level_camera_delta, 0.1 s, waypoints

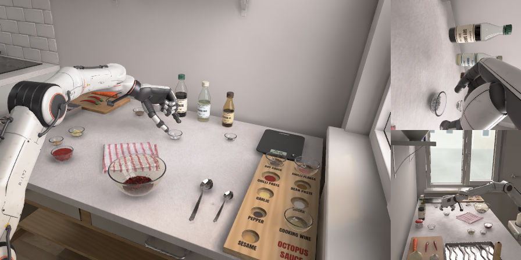R -74 500 1085, 63 71 -32, 46 -1 89, 47, tips 22 19 177, 21 113 178, 9 62 105, -14 57 94, -31 55 85. Base. Camera 568, 2 44 90, 100 -5 0

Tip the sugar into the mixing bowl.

R505514501500500500501t500500500i500500500m500500500r499500500l500500500 B500500500
